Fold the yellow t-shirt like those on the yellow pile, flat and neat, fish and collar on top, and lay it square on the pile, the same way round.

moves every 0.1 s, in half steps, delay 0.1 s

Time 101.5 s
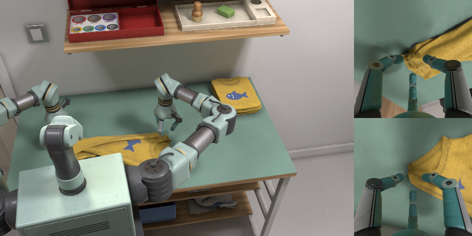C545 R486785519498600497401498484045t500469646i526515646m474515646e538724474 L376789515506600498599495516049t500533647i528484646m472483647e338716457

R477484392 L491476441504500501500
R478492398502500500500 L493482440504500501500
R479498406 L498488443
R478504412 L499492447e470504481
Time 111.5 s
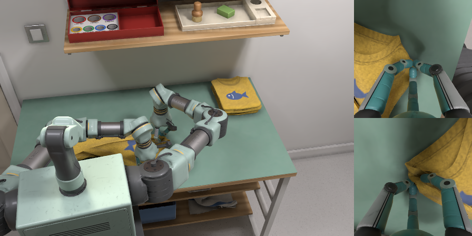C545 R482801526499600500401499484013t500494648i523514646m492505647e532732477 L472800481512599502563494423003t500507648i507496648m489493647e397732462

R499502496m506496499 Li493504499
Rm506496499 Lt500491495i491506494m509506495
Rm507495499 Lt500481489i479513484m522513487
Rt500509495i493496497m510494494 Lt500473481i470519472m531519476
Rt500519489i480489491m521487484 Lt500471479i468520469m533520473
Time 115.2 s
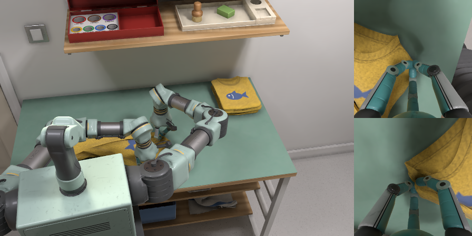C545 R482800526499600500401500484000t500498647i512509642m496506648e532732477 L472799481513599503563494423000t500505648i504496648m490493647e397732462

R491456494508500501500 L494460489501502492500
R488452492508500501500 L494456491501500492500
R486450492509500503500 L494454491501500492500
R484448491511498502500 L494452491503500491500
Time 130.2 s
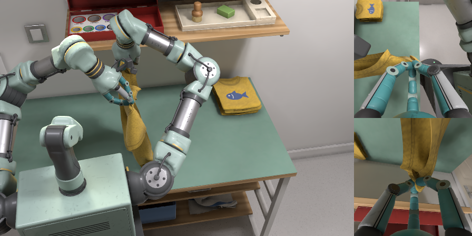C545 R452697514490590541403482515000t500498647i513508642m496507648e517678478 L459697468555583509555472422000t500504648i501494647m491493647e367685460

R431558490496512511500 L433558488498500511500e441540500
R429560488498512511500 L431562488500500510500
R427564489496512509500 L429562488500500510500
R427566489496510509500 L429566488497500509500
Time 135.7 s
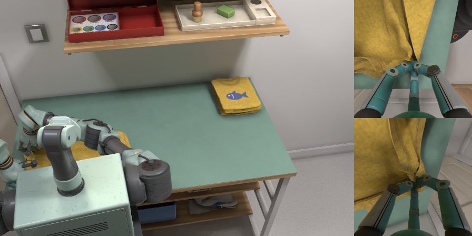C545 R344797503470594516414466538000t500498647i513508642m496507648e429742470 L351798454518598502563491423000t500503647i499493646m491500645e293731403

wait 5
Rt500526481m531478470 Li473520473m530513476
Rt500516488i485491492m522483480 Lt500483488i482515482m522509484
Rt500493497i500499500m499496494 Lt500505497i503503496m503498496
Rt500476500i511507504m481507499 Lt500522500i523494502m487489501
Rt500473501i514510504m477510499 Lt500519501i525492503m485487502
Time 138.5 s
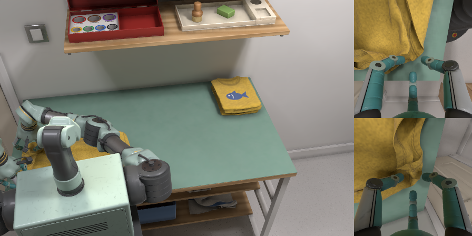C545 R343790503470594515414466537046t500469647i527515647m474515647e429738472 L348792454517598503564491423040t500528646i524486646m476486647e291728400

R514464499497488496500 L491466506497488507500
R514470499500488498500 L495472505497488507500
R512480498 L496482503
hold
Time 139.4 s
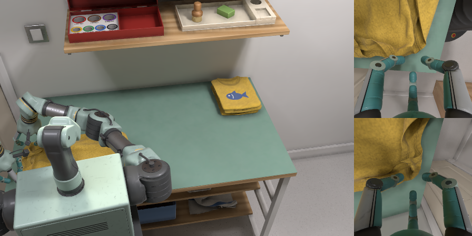C545 R346783502470595512410468530046t500469647i527515647m474515647e431734474 L345786455513599502570492429040t500528646i524486646m476486647e291724402

R506496499500498500500
R517496503502494498500
R527494505503490495500
R538490509505486493500 L502496500
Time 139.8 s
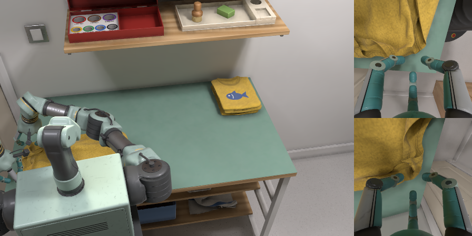C545 R347783503470595512410468528046t500469647i527515647m474515647e431734475 L345786455513599502570492429040t500528646i524486646m476486647e291724402

R547490512505482493500
R553488513505478493500 L502494500
R558490516506476491500 L502494502
R564488515506474491500 L500492502
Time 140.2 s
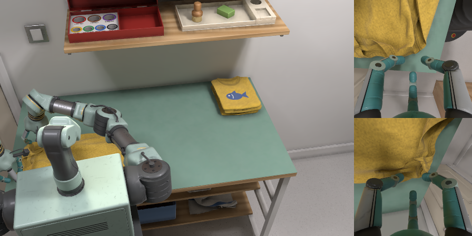C545 R354782505473596512406471517046t500469647i527515647m474515647e437733479 L345785456513599502570492429040t500528646i524486646m476486647e291724402

R568490516506472489500 L501492504
R572490518506468489500 L501492506
R577490519506466489500 L501492508
R579490522506466489500 L501492508
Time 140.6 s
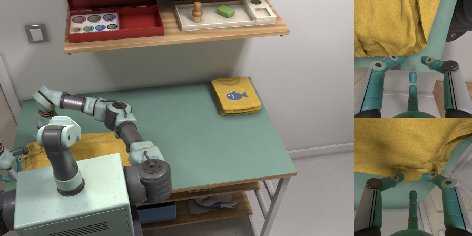C545 R366781508477597511403477499046t500469647i527515647m474515647e446731484 L345784457513599502570492429040t500528646i524486646m476486647e291724402

R583492522506464489500 L502490510
R585494521506464487500 L505488517500498500500
R589494521504462487500 L507488527500494500500
R591494522504462487500 L513486540498490502500
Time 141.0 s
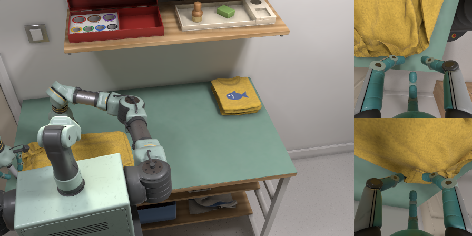C545 R378780512481598511403483481046t500469647i527515647m474515647e458728489 L345783458513599502570492429040t500528646i524486646m476486647e292723404

R591496522504462487500 L517486552498486502500
R591496522504462489500 L523484563498484502500
R593496522502462489500 L527484570498480502500
R593498520500460490500 L530484574497478505500
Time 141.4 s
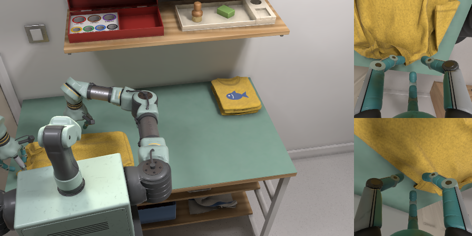C545 R396779516487599509411492456046t500469647i527515647m474515647e470725492 L348781468512599502576492435040t500528646i524486646m476486647e295723412

R593500520500460488500 L532486576497478505500
R591502520500462490500 L531490574497480505500
R589504519500464490500 L531492570499482504500
R586506517499464492500 L530494564499484504500
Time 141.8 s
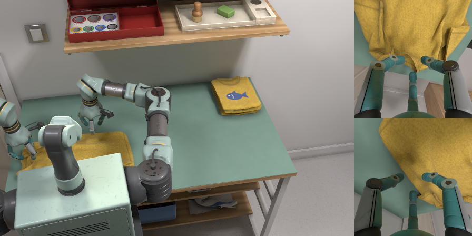C545 R411780520491599507423497436046t500469647i527515647m474515647e482722493 L353780482510600501584492446040t500528646i524486646m476486647e302722425

R584508515498464490500 L529496560501484506500e547506559
R582510518499466492500 L529498558501486506500
R578512516499468492500 L528498556503486506500
R576512515497470492500 L528498554503488506500
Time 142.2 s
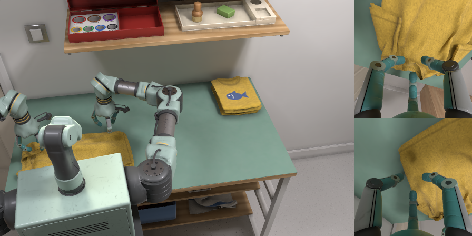C545 R426782523495600505438500422046t500469647i527515647m474515647e492720493 L357779492507600501589495454040t500528646i524486646m476486647e310722435

R571512512497472494500 L528498552503490508500
R565510511497474494500 L527500548503490508500
R559510512497476496500 L526500544503490506500
R555510511497478494500 L525502538503490506500
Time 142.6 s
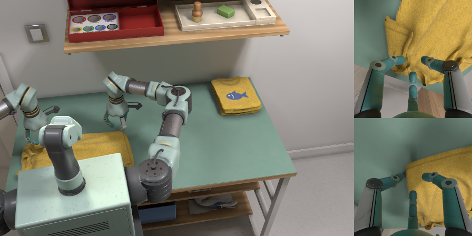C545 R438784526498600502452501412046t500469647i527515647m474515647e501719491 L362780502503600503592499460040t500528646i524486646m476486647e317721443

R548510508497480496500 L520502535503492506500
R541508505497482496500 L517502529503494506500
R533506504498486498500 L514500522505496503500
L510498512
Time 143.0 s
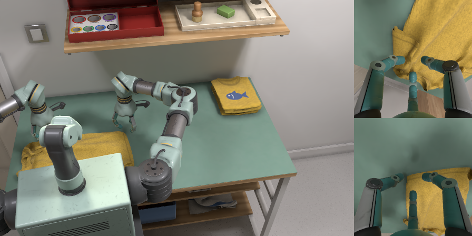C545 R446787527500600500463500407046t500469647i527515647m474515647e506719490 L365780508499600504593502464040t500528646i524486646m476486647e324721448

L503498504502498500500
hold
L499498496
hold
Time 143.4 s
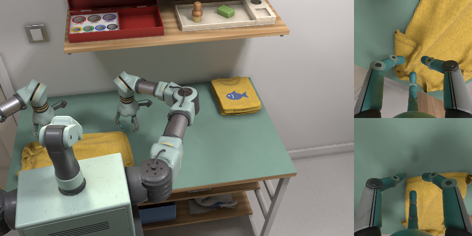C545 R448787528500600499465499406046t500469647i527515647m474515647e507719490 L366781510499600505594503465040t500528646i524486646m476486647e325721449

hold
hold
L502498498
R497498496
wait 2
R500496498
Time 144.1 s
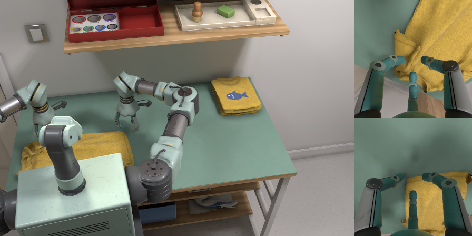C545 R448787528500600499465499406046t500469647i527515647m474515647e507719490 L366781509499600505594502465040t500528646i524486646m476486647e325721449

L502496498
R500496498 Lt500499500i499501500m501501500
R495498497 L500498502t500498500i497502499m504502499
R489498498 L497504505498500500500t500500501i500500501m501500500
R481500497 L496510509t500497499i496502499m504503498
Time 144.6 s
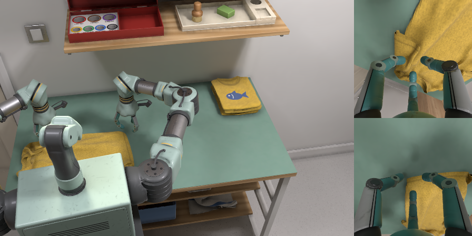C545 R447787528500600499465499406046t500469647i527515647m474515647e507719490 L366781510499600505594503465036t500527646i523487646m478487646e326721449

R475500498 L494514513496500501500t500499500i500500501m499500500
R471504497 L493516516
R469506497502500498500 L493518516496500499500m498499501
R469510497 L494522513
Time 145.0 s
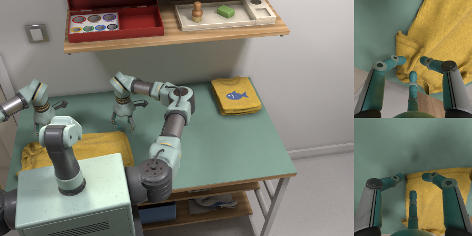C545 R443788528500600499465499406046t500469647i527515647m474515647e503719491 L365783512499600503594502465035t500526646i522487647m478487646e328722451

R473512497 L496526509
R479514496 L497528505498500500500
R485516497 L498528502
R489518498 L500528502
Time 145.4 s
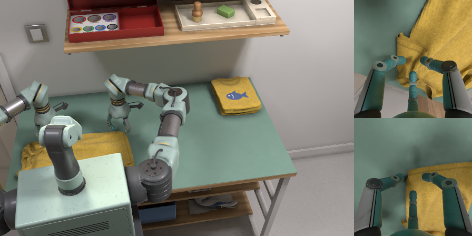C545 R439790528501600500465500406046t500469647i527515647m474515647e498721492 L364788514500600501594501465036t500526646i523487647m478487646e330724452

R491522497 L502530500
R493524497 L500528500498500500500
R495526497 L500526498
R498524498 L500522498
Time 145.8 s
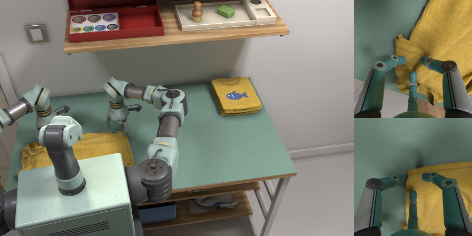C545 R437795528501600500465500406046t500469647i527515647m474515647e496723492 L365794515499600500594501465036t500526646i523487647m478487646e332727452

R498520498 L500518498
R500512498 L500510498
hold
hold
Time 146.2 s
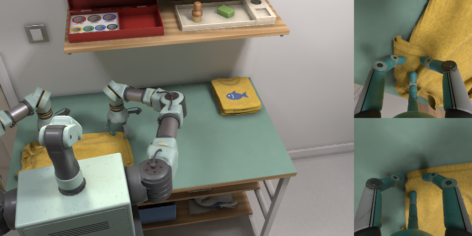C545 R437798528501600500465500406046t500469647i527515647m474515647e496726492 L364797515499600500594500465036t500526646i523487647m477487646e333730453

hold
L502498498
R499500496 L502500498
L502502498
R500502498 L500502498
R500502498 L500502498
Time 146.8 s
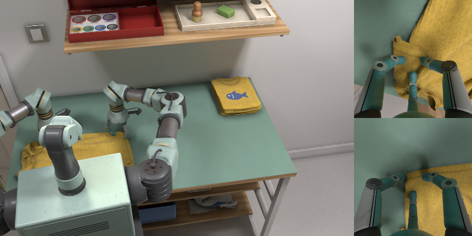C545 R437799528501600500465500406046t500469647i527515647m474515647e496726492 L365798515499600500594500465036t500526646i523487647m477487646e333730453

L500502498
L501504496
Rm499500500 L499504496
R500500498 L499504496
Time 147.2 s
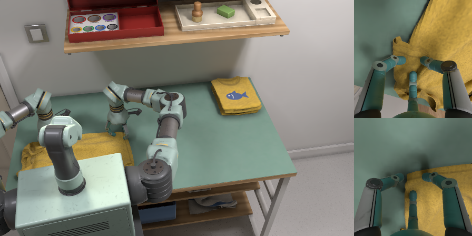C545 R437799528501600500465500406045t500469647i527515647m474515647e495727492 L365798515499600500594500465036t500526646i523487647m478487646e333730453

L500504498
hold
R502500498 L502504498
R502500498
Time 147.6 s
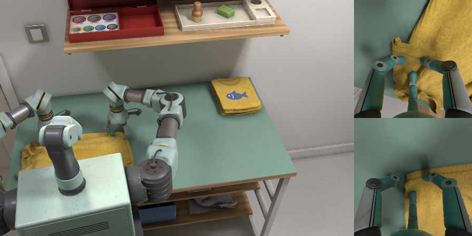C545 R437800528501600500465500406046t500469647i527515647m473515646e495727492 L365799515499600500594500465036t500526646i523487647m477487646e333731452

R502502498
Li500500499
R500500498m501500500
hold
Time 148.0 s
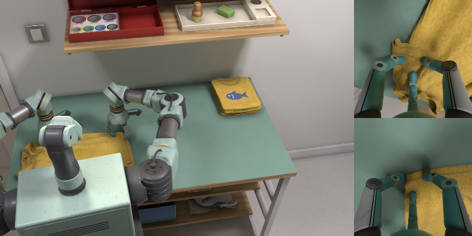C545 R437800528501600500465500406046t500469647i527515647m473515646e495727492 L365800515499600500594500465036t500526646i522487647m477487646e333731452

hold
hold
Li500500501
Lt500500501
Lm500499501
Lt500501501
L500500498t500501500i500501500
hold
hold
Rm500501501
hold
hold
Rm501501500
hold
R502500498 Lm500500499
hold
R502502498
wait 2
R501502496m500501500
Lm500500501
hold
R500502498
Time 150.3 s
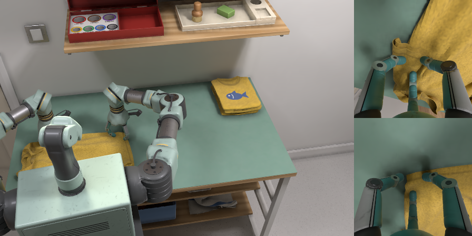C545 R437800528500600500465500406046t500469647i527515647m473515646e495727491 L365800515500600500594500465036t500526647i522487647m477487647e333731453

Lm500499500
hold
Li500499500
hold
Rt500502500i497499500m501500501 Lt500498500i499501500m501500500
Rt500505500i494498500m504498501 Lt500495500i496503500m504502500
Rt500505500i495498500 Lt500495500
Rt500505500i495497500m504497500 Lt500495500i496503500m504503500
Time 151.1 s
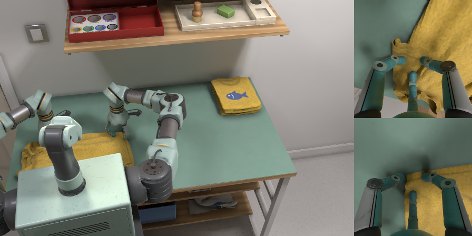C545 R436800528500600500465500406042t500471647i525514647m474515647e495727491 L365800515500600500594500465033t500524647i521488647m478487647e333731453

Rt500505500i495497500m505497500 L500502498t500495500i496503500m504503500
Rt500505500i495497500m505497500 Lt500495500i495502500m504503500
R504502497t500505500i495497500m501500500 Lt500494500i495502500m505503500
Rt500505500i494497499 Lt500494500i495503500m505503500
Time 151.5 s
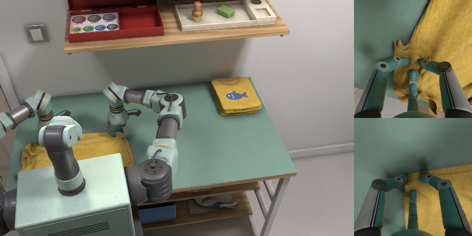C545 R436800528500600500465500406032t500478647i519511647m476513647e495727491 L364800515500600500594500465023t500518647i517490647m482490647e333731453

Rt500505500i494497499 Lt500494500i495503500m505503500
Rt500505500i495497500 Lt500494500i495503500m505503500
Rt500505500i496497500 Lt500494499i494503499m506503499
Rt500505500i496497500 Lt500493499i494503499m506503499
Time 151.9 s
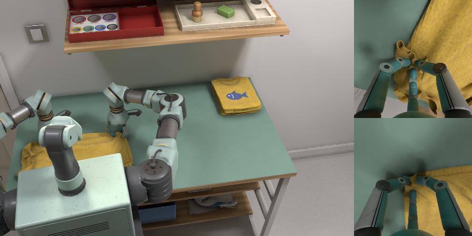C545 R436800528500600500465500406023t500484647i513508647m475514647e495727491 L365800515500600500594500465011t500512647i512493647m487493647e333731453

Rt500505500i495497500 Lt500493499i494503499m506503499
Rt500505500i495497500 Li495503499m506503499
Rt500505500i494497500 Lt500499499i494504499m501501499
Rt500505500i494496499 L499502496t500495497i495504497m506504497
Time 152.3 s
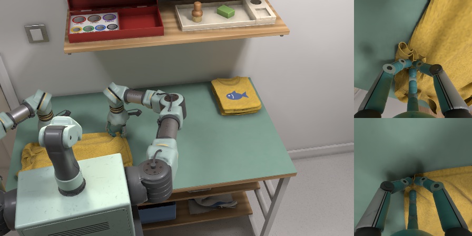C545 R436800528500600500465500406017t500489647i509506648m475514647e495727491 L365800515500600500594500465004t500508648i509494648m490494648e333731453

Rt500506499i497498498 Lt500484491i483511488m518511488
R502502498t500507499 Lt500476485i473516477m528516478
Rt500509495i487492493m510494496 Lt500472481i468519472m532519472
Rt500517489i476484483m522487489
R500500498t500525481i466478471m531482480 Li469519473m532519473
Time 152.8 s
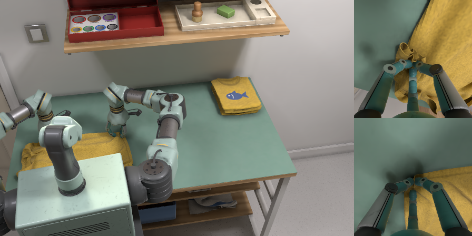C545 R437800528501600500465500406013t500494648i508507648m477513647e495727491 L365800515499600500594500465001t500507647i507495647m491494647e333731453

R500500498t500526482i467478470m524487484
Rm517491489
L500502498
hold
R500502498i467478471
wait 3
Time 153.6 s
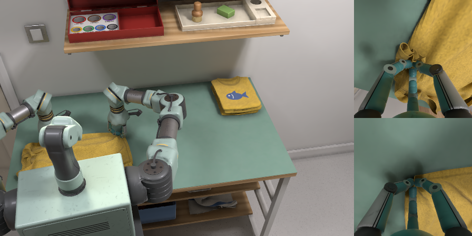C545 R437800528501600500465500406001t500495647i506507647m491505641e495727491 L365800515499600500594500465001t500507647i507495647m491494647e333731453

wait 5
R498500498
hold
hold
R500502498
Lt500473482
hold
hold
R499496496502500502500 L499492496502500500500
R499490496 L497484496504500499500
R499482494505500503500 L495472495506500499500
R499476494507498503500 L495462495508500499500
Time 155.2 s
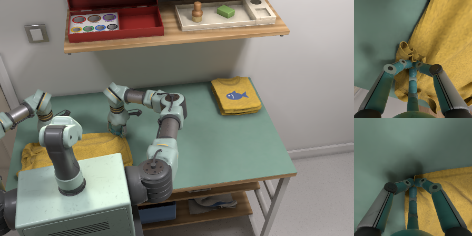C545 R437800528500600501465501406001t500494647i506507647m491505641e496727491 L364799515500600501594501465001t500506647i507495647m491494647e332731452

R501470492509500503500 L493452493508500501500
R501468492511500502500 L493448493508500501500
R501466492511500502500 L493446493509500503500
R503466491511500502500 L490446492509500503500
